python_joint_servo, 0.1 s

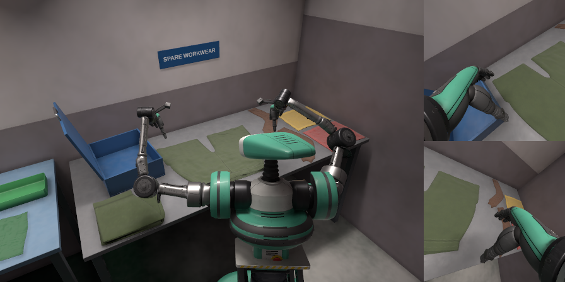R joints 132 30 -66 96 -102 107 -118, 545 -63 272, 0 0 -100, 100 0 0, 96, tips 15 -12 123, 21 106 124, 4 106 125, -13 107 122, -28 104 102. L joints 68 95 -3 91 95 -90 27, 481 510 274, 16 -26 -95, -93 -35 -6, 96, tips 15 12 123, 21 -106 124, 4 -106 125, -13 -107 122, -28 -104 102. Torso joints 88. Base. Camera -735 160 1003, 83 7 -55, 5 -100 -4
right.servo_j([2.309, 0.519, -1.156, 1.677, -1.785, 1.864, -2.062])
right.gripper.move(0.096)
right.move_thumb(0.015, -0.012, 0.123)
right.move_index(0.021, 0.106, 0.124)
right.move_middle(0.004, 0.106, 0.125)
right.move_ring(-0.013, 0.107, 0.122)
right.move_little(-0.028, 0.104, 0.102)
left.servo_j([1.178, 1.656, -0.046, 1.591, 1.650, -1.575, 0.470])
left.gripper.move(0.096)
left.move_thumb(0.015, 0.012, 0.123)
left.move_index(0.021, -0.106, 0.124)
left.move_middle(0.004, -0.106, 0.125)
left.move_ring(-0.013, -0.107, 0.122)
left.move_little(-0.028, -0.104, 0.102)
torso.move(0.088)
base.move(0.000, 0.000, 0.000)

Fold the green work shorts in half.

right.servo_j([2.299, 0.523, -1.160, 1.683, -1.787, 1.859, -2.060])
left.servo_j([1.208, 1.521, -0.128, 1.497, 1.487, -1.551, 0.455])
torso.move(0.091)
